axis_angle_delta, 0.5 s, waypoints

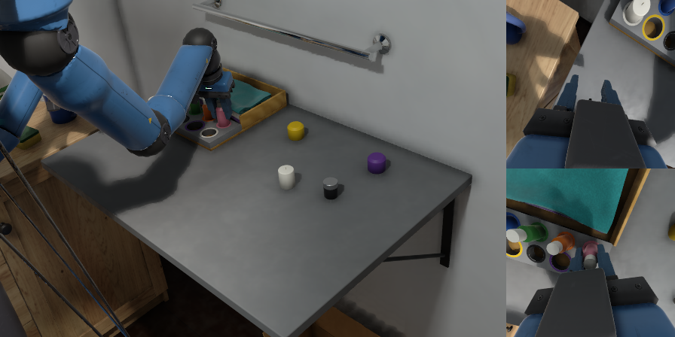R 617 21 63, 24 11 -97, 40 -92 0, 27. L 410 290 92, 36 8 -93, 22 -98 0, 46. Base. Camera -323 -1035 846, 57 59 -57, 65 -75 -12

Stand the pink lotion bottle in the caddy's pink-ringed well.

right position: 0.0 0.0 -1.1; gripper: 2.1
left position: 0.0 0.0 0.0
base: 0.0 0.0 0.0
